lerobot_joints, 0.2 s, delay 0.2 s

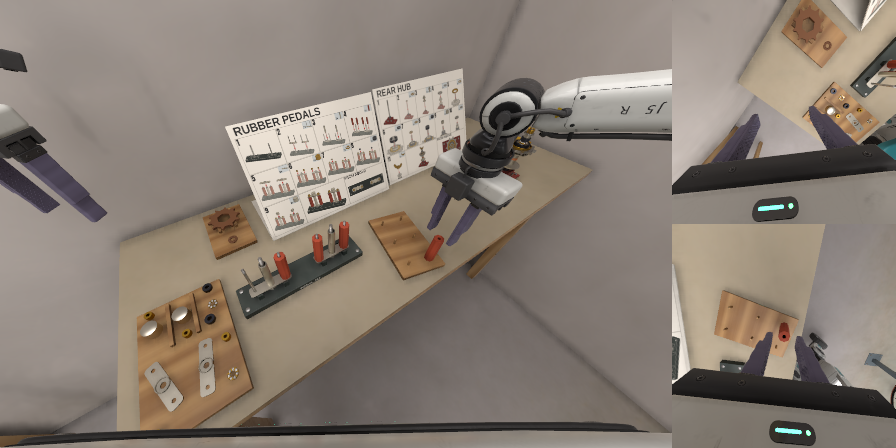R joints 119 45 -125 103 -72 73 -72, 462 -243 118, 0 0 -100, -85 -52 0, 42. L joints -35 114 41 91 109 -94 4, 433 453 228, 0 0 -100, -22 -97 0, 92. Torso joints 381. Base. Head -1 48. Camera 149 -1 498, 67 -1 -75, -2 -100 0
{"right_j1.pos": 119.2, "right_j2.pos": 44.8, "right_j3.pos": -125.1, "right_j4.pos": 102.6, "right_j5.pos": -72.3, "right_j6.pos": 73.0, "right_j7.pos": -72.5, "right_grip.pos": 33, "left_j1.pos": -34.6, "left_j2.pos": 114.1, "left_j3.pos": 41.4, "left_j4.pos": 90.8, "left_j5.pos": 109.5, "left_j6.pos": -93.7, "left_j7.pos": 3.5, "left_grip.pos": 72, "t1.pos": 381.0, "forward.pos": 0.0, "left.pos": 0.0, "turn_left.pos": 0.0, "pan.pos": -0.9, "tilt.pos": 48.2}

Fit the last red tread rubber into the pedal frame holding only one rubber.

{"right_j1.pos": 117.8, "right_j2.pos": 44.8, "right_j3.pos": -125.6, "right_j4.pos": 102.7, "right_j5.pos": -73.6, "right_j6.pos": 71.7, "right_j7.pos": -72.2, "right_grip.pos": 33, "left_j1.pos": -34.6, "left_j2.pos": 114.1, "left_j3.pos": 41.4, "left_j4.pos": 90.8, "left_j5.pos": 109.5, "left_j6.pos": -93.7, "left_j7.pos": 3.5, "left_grip.pos": 72, "t1.pos": 380.9, "forward.pos": 0.0, "left.pos": 0.1, "turn_left.pos": 0.0, "pan.pos": -0.9, "tilt.pos": 48.2}
